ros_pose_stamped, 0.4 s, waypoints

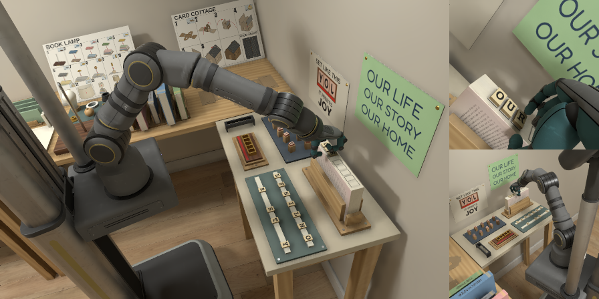R 576 -252 147, 6 -1 -100, 98 -17 6, 18, tips 14 18 90, 14 61 92, 5 37 62. Base. Camera 183 -730 713, 19 74 -65, 92 -37 -15
pose: {position: {x: 0.5762, y: -0.2521, z: 0.1466}, orientation: {x: 0.764, y: 0.645, z: 0.020, w: 0.024}}
gripper: {position: 0.0182}
thumb: {thumb_x: 0.0136, thumb_y: 0.0180, thumb_z: 0.0904}
index: {index_x: 0.0143, index_y: 0.0610, index_z: 0.0917}
middle: {middle_x: 0.0054, middle_y: 0.0366, middle_z: 0.0624}
base: {forward: 0.0000, left: 0.0000, turn_left: 0.000}

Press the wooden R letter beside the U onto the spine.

pose: {position: {x: 0.5718, y: -0.2515, z: 0.1373}, orientation: {x: 0.764, y: 0.645, z: 0.019, w: 0.023}}
thumb: {thumb_x: 0.0138, thumb_y: 0.0176, thumb_z: 0.0903}
index: {index_x: 0.0143, index_y: 0.0612, index_z: 0.0917}
middle: {middle_x: 0.0054, middle_y: 0.0367, middle_z: 0.0625}
